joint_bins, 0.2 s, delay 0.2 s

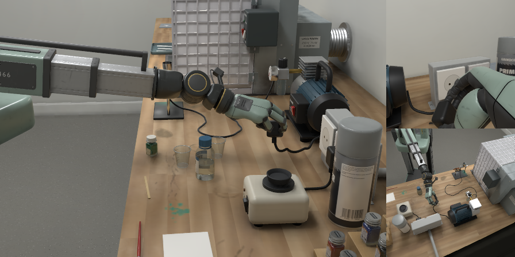R joints -30 81 84 116 -37 -21 83, 743 391 975, 40 54 -74, 92 -28 28, 34, tips 15 21 124, 24 69 125, 7 69 126, -10 42 56. Torso joints 667. Camera 1004 -724 1442, -37 85 -39, 92 40 -1

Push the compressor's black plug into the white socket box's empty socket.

128 126 130 130 104 121 177 49 128 128 128 128 128 128 128 128 128 128 128 128 128
